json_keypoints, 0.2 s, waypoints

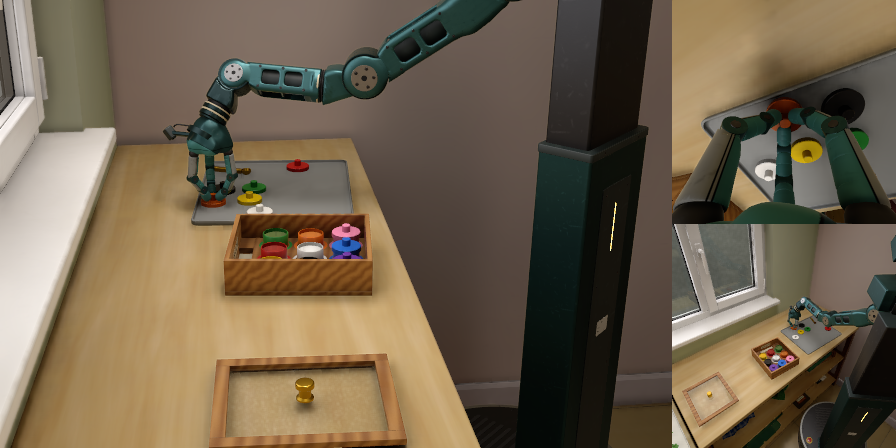R 534 378 29, 0 0 -100, -14 -99 0, 12, tips 0 -13 153, 13 8 153, -13 7 153. Base. Camera -879 1620 710, 61 -70 -37, -76 -65 0
{"arm": {"points": [533.0, 377.8, 148.7, 535.8, 393.8, 28.8, 531.3, 362.3, 28.7], "thumb": [0.0, -12.5, 153.3], "index": [13.1, 7.6, 153.3], "middle": [-13.0, 7.5, 153.1]}, "base": [0.0, 0.0, 0.000]}

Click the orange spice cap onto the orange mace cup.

{"arm": {"points": [533.1, 378.0, 147.3, 534.9, 388.0, 27.4, 532.1, 368.2, 27.3], "thumb": [0.0, 1.9, 144.1], "index": [-5.9, -3.0, 140.1], "middle": [5.5, -3.0, 140.0]}, "base": [-0.3, 0.0, 0.000]}
